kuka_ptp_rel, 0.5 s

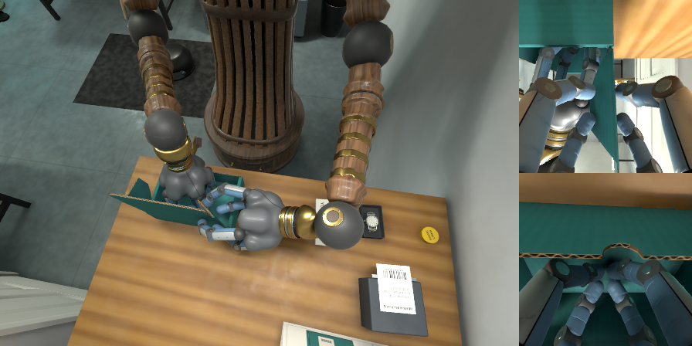R joints -3 22 -26 86 5 -91 -18, 718 1 824, 27 5 -96, 65 73 22, 13, tips 0 -16 178, 17 0 179, 0 17 179, -17 0 179. L joints 31 40 -45 64 89 -86 -129, 768 88 949, -2 -88 -47, 71 31 -63, 45, tips 0 31 179, 32 0 179, 1 -33 180, -33 0 179. Torso joints 441. Base. Camera 881 234 1531, -38 -10 -92, -17 98 -4

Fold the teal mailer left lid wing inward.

R: GRIP(28.3)
L: PTP_REL {A1 -1.62, A2 0.84, A3 0.38, A4 -1.61, A5 0.28, A6 0.84, A7 -0.27}
L: GRIP(0.0)
L: SET_thumb({thumb_x 0.0, thumb_y -18.7, thumb_z -10.3})
L: SET_index({index_x -27.1, index_y 0.0, index_z -16.6})
L: SET_middle({middle_x -0.4, middle_y 25.8, middle_z -15.7})
L: SET_ring({ring_x 26.7, ring_y 0.5, ring_z -15.5})
